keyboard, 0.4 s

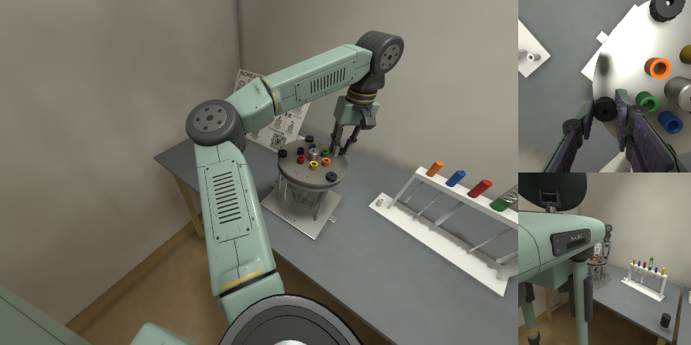R 241 348 454, 0 100 0, -100 0 -2, 24. Base. Head 22 45. Camera 1352, 0 70 71, 100 0 0

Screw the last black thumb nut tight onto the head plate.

> e42 z10
